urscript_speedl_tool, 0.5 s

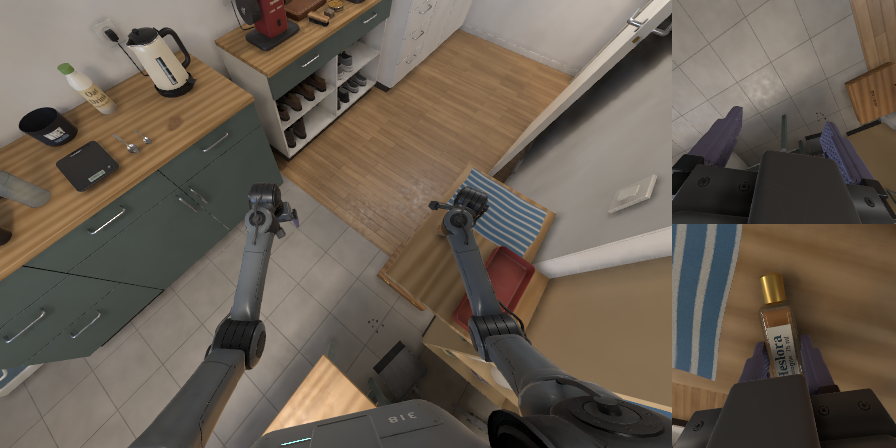R 422 762 296, 20 98 -6, -29 0 -96, 39. L -193 747 313, 0 100 0, 98 0 18, 94. Base. Camera 787, 0 92 39, 100 0 0

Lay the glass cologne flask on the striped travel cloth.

speedl(in_tool([0.059, -0.071, -0.060, 0.12, 0.00, -0.57]), a=5) # right
rq_move(173) # right
speedl(in_tool([0.000, 0.000, 0.000, 0.00, 0.00, 0.00]), a=5) # left
rq_move(0) # left
set_base([0.000, 0.000, 0.000])
